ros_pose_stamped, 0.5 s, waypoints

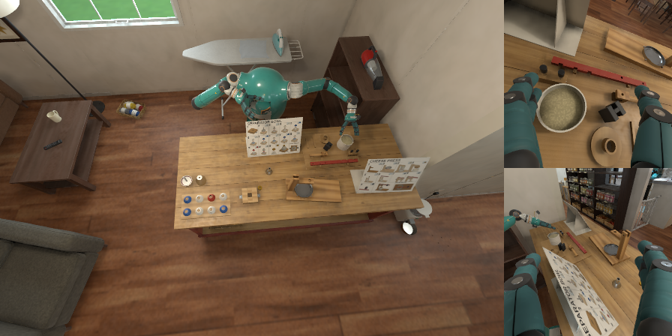R 358 25 1321, 20 93 -29, 98 -21 1, 126, tips 0 -75 146, 12 74 147, -12 74 147. L 191 702 1046, 79 19 -58, 39 -88 25, 126, tips 0 74 146, 12 -73 147, -12 -73 147. Base. Camera 1238 203 2351, -41 -9 -91, -24 97 1
right_pose: {position: {x: 0.3584, y: 0.0250, z: 1.3208}, orientation: {x: -0.623, y: -0.508, z: -0.465, w: 0.370}}
right_gripper: {position: 0.1261}
right_thumb: {thumb_x: 0.0000, thumb_y: -0.0749, thumb_z: 0.1456}
right_index: {index_x: 0.0115, index_y: 0.0736, index_z: 0.1467}
right_middle: {middle_x: -0.0115, middle_y: 0.0736, middle_z: 0.1467}
left_pose: {position: {x: 0.1910, y: 0.7016, z: 1.0461}, orientation: {x: 0.857, y: 0.239, z: 0.455, w: 0.019}}
left_gripper: {position: 0.1261}
left_thumb: {thumb_x: 0.0000, thumb_y: 0.0738, thumb_z: 0.1458}
left_index: {index_x: 0.0115, index_y: -0.0732, index_z: 0.1468}
left_middle: {middle_x: -0.0115, middle_y: -0.0727, middle_z: 0.1469}
base: {forward: 0.0000, left: 0.0000, turn_left: 0.000}

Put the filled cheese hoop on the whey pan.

right_pose: {position: {x: 0.3583, y: 0.0251, z: 1.3208}, orientation: {x: -0.623, y: -0.508, z: -0.465, w: 0.369}}
left_pose: {position: {x: 0.1434, y: 0.7079, z: 0.9757}, orientation: {x: 0.880, y: 0.153, z: 0.443, w: -0.074}}
left_thumb: {thumb_x: 0.0000, thumb_y: 0.0742, thumb_z: 0.1459}
left_index: {index_x: 0.0115, index_y: -0.0724, index_z: 0.1469}
left_middle: {middle_x: -0.0115, middle_y: -0.0727, middle_z: 0.1471}
base: {forward: 0.0000, left: 0.0001, turn_left: 0.000}
